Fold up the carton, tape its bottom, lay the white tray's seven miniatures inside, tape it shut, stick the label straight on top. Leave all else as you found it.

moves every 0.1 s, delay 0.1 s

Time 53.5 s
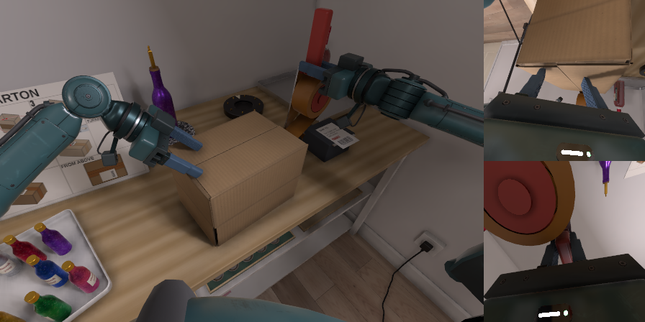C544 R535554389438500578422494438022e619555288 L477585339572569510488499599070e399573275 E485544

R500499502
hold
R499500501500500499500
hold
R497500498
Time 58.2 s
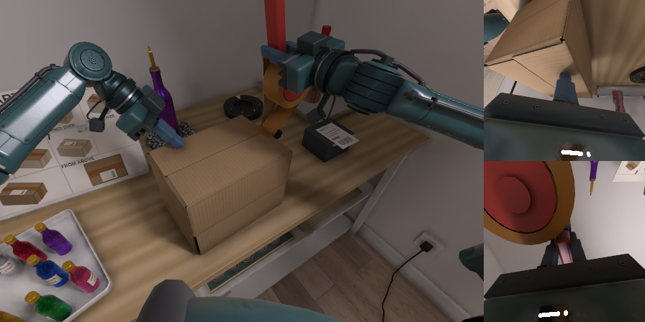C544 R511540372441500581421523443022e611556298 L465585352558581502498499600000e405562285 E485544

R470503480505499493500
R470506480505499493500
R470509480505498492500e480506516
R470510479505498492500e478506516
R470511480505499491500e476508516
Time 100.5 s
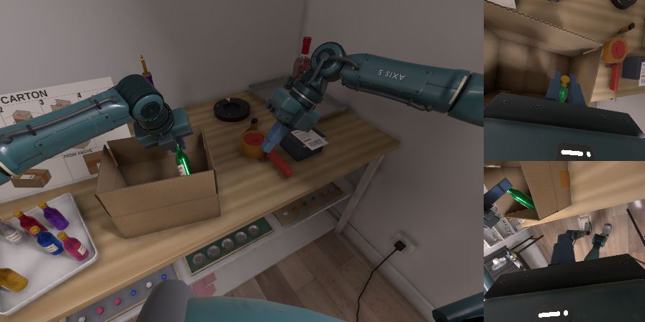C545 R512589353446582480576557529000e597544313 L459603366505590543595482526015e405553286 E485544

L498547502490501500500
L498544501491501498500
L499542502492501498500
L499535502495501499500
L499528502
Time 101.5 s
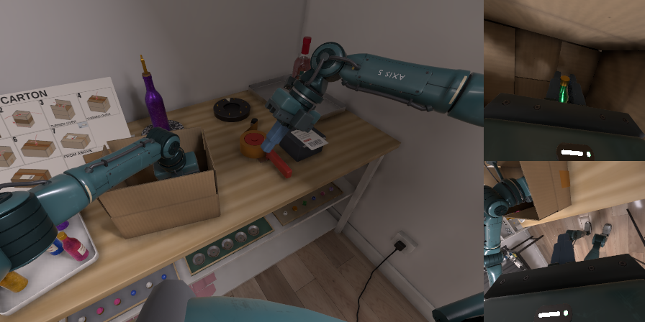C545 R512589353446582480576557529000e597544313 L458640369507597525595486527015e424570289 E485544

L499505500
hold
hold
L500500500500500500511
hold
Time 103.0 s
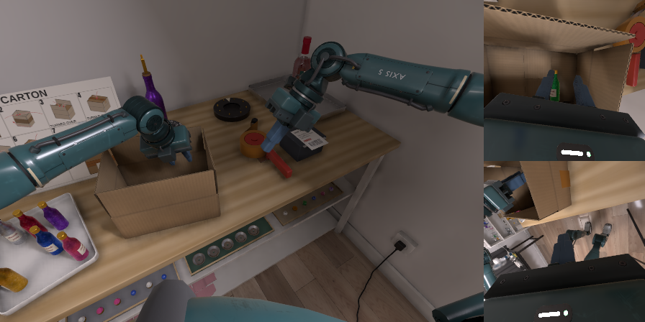C545 R512589353446582480576558529000e597544313 L458611370513591540598481509038e409560287 E485544

L472438493513504500500
L456453486515499503500e455481469
L445470477519495506500e450492455
L443486465521492507500e450503443
L447498456521491506500
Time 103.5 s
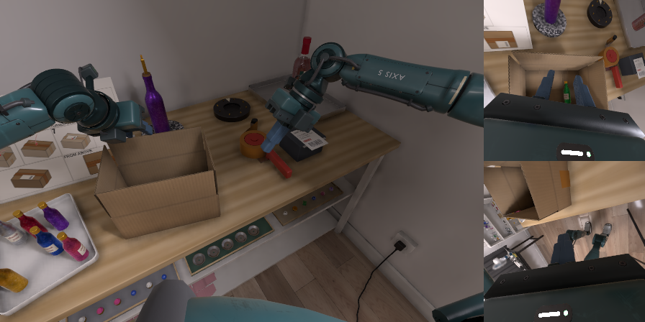C545 R512589353446582480576558529000e597544313 L439586364510577563599485503038e386550272 E485544

L451505451519491504500
L453509448517490502500
L455512446515490501500
L457514444512490501500
L458516443509490501500
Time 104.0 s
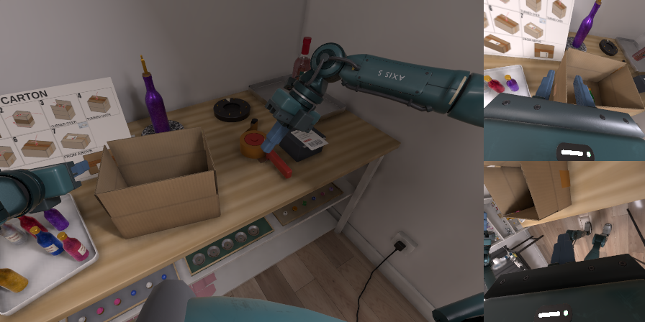C545 R512590353446582480576558529000e597544313 L410588334490548587598488518038e367554234 E485544

L459517443508491502500
L458519442505491503500
L458520443503492505500
L459523445501493506500
L460527447500495507500
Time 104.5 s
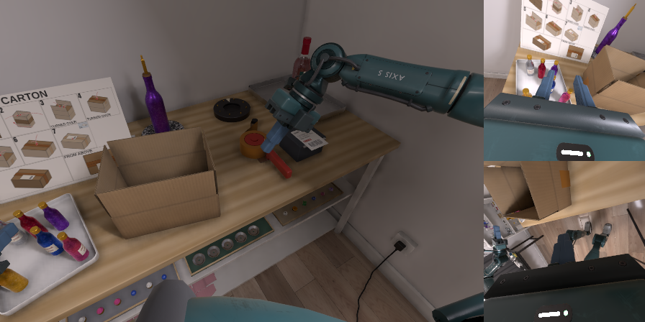C545 R512590353446582480576558529000e597544313 L387598302473537589594491533038e367541202 E485544

L467538465500501507500
L476550485500507506500
L487538498500506503500
L496515500500503501500
hold
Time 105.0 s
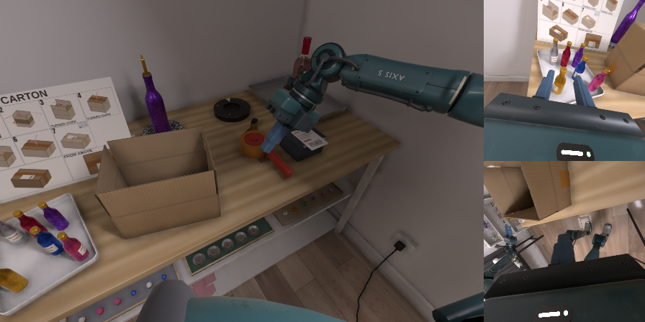C545 R512590353446582480576557529000e597544313 L374618290473534590596500529038e368540199 E485544

hold
hold
hold
L500499501
L499499501
hold
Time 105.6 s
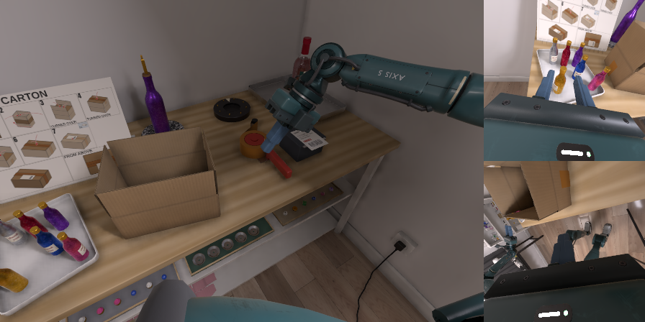C545 R512590353446582480576558529000e597544313 L374617290473535590596500528038e367540199 E485544

hold
hold
L497508513
L493515526
L493515528
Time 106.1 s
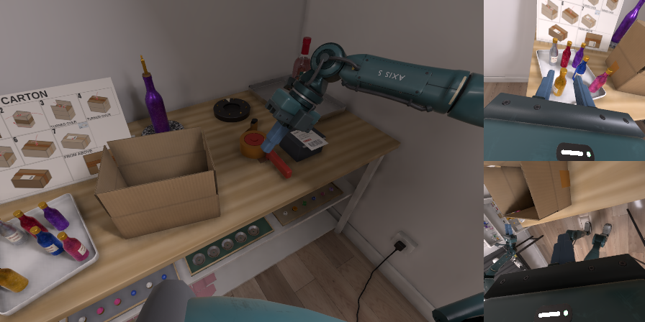C544 R511590353446582480576558529000e597544313 L373620295473534590596500528038e367542200 E485544

L494511521500499500496
L495508515
L496505511
L498503506
hold
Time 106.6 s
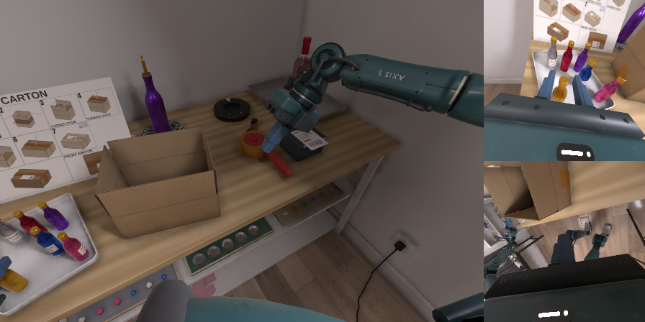C545 R512590353446582480576557529000e597544313 L370624304473534590596500529034e366550207 E485544

L500500500
L500500500500500500466
hold
hold
hold
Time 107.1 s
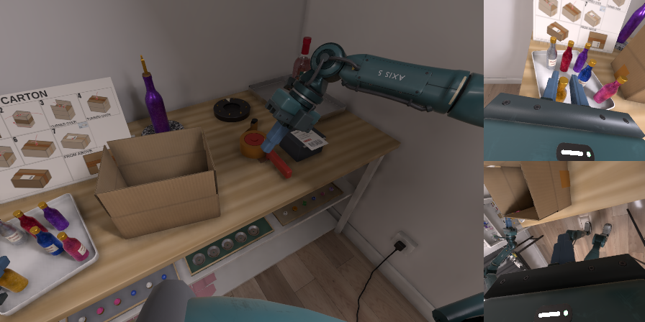C545 R512590353446582480576558529000e597544313 L370625304473534590596500529022e366551208 E485544

hold
hold
L500499499
L500493499
L500488500
L500491501
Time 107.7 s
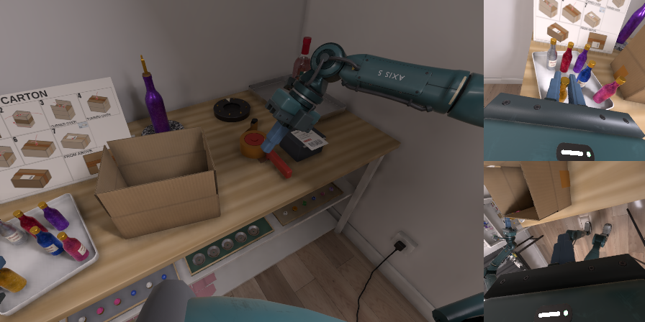C545 R512590353446582480576558529000e597544313 L370623304473534590596500529015e366550207 E485544

hold
L500499500
L500499500
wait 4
L500500499
hold
hold
hold
L501471502505501501500
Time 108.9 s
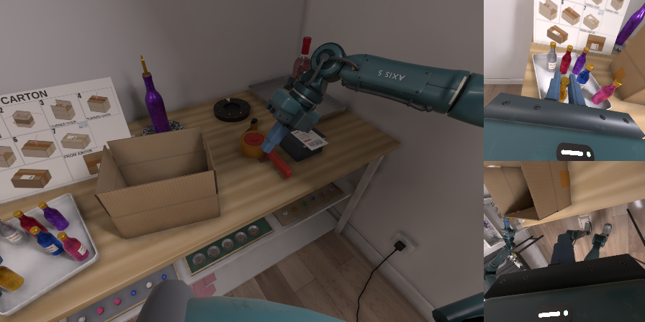C545 R512590353446582480576558529000e597544313 L370621304473534590596500529015e366548206 E485544

L503442504509501501500
L506432507510500500500
L511435510510499499500e504483483
L518438516509498497500e503491487
L525443521507499494500
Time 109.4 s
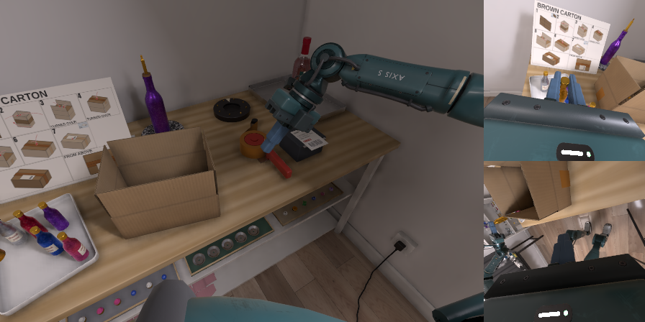C545 R512590353446582480576558529000e597544313 L372598306473523593596497529015e368538198 E485544

L533450527507501492500
L541458531506504491500
L547467535504506489500
L551475538502507488500
L553484539498508488500
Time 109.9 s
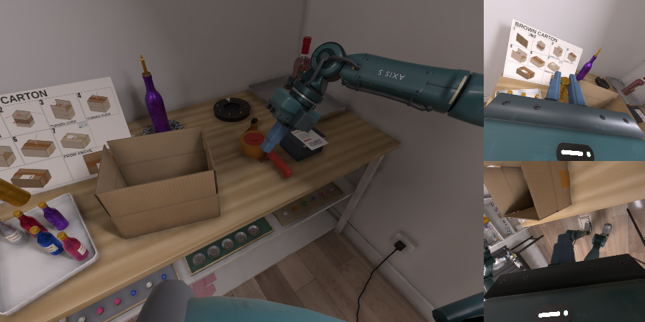C545 R512589353446582480576557529000e597544313 L389570319478515596595480525015e366543205 E485544

L554492540495509488500e501519559
L555499539491509490500
L556505539487509491500
L554511537483508493500
L554516536480508495500
